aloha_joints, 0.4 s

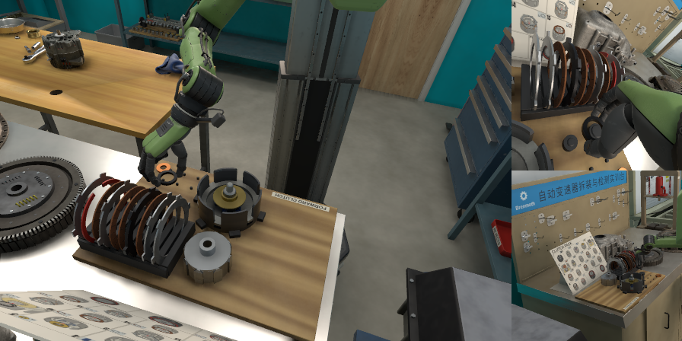R joints -16 37 111 -78 77, 379 -413 97, 5 1 -100, 50 -87 1, 38, tips 15 20 124, 24 73 126, 6 73 125, -10 43 56. Torso joints 836. Base. Camera 929 -241 617, -75 4 -66, -1 100 7
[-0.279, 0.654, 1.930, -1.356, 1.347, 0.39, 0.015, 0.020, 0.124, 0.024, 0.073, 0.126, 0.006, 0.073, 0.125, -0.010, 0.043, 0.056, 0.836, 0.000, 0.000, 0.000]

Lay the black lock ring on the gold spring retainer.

[-0.268, 0.536, 2.087, -1.374, 1.038, 0.24, 0.016, 0.038, 0.120, 0.022, 0.064, 0.124, 0.006, 0.064, 0.122, -0.010, 0.042, 0.056, 0.836, 0.000, 0.000, 0.000]
